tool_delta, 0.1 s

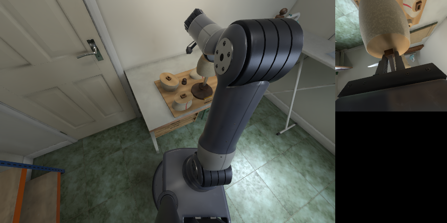R 250 351 581, 64 70 31, -44 0 90, 22. Base. Camera 664, 0 85 53, 100 0 0

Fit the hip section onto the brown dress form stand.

R537500536500500500479
